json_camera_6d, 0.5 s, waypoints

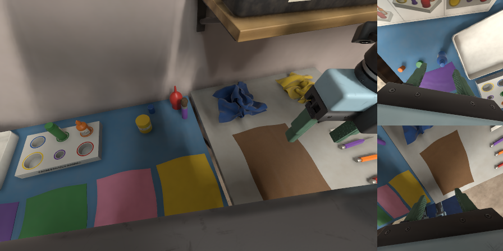R 222 16 287, 0 55 84, 100 1 0, 70. L -663 203 298, 0 57 82, 41 -75 52, 64. Base. Head -8 56. Camera 479, 0 -56 -83
{"right": {"position": [0.222, 0.016, 0.287], "rotation": [0.008, -0.837, 0.547, 1.000, 0.009, -0.002], "gripper": 0.070}, "left": {"position": [-0.663, 0.203, 0.298], "rotation": [-0.912, -0.339, 0.231, 0.410, -0.748, 0.521], "gripper": 0.064}, "base": [0.000, 0.000, 0.000], "head": [-0.139, 0.976]}

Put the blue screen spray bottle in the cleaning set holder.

{"right": {"position": [0.222, 0.016, 0.287], "rotation": [0.008, -0.837, 0.548, 1.000, 0.009, -0.002], "gripper": 0.070}, "left": {"position": [-0.662, 0.206, 0.310], "rotation": [-0.912, -0.339, 0.230, 0.410, -0.749, 0.521], "gripper": 0.064}, "base": [0.000, 0.000, 0.000], "head": [-0.140, 0.975]}
